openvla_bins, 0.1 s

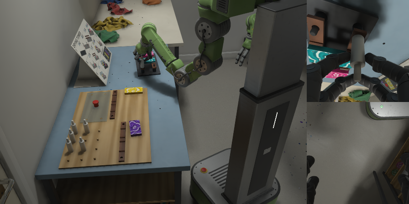R 596 -265 1800, 5 81 58, -88 31 -36, 126, tips 18 -74 147, 18 74 147, -18 74 147, -18 -74 147. L -74 -264 1714, -20 41 89, -91 25 -32, 19, tips 18 17 147, 18 -18 147, -18 -7 144, -18 7 144. Base. Camera 887, -5 -81 -58

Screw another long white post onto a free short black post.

128 128 128 128 128 128 255 128 128 128 128 128 128 128 128 128 128 128 128 128 123 124 128 128 128 44 128 128 128 128 126 128 128 128 128 128 128 128 128 128 128
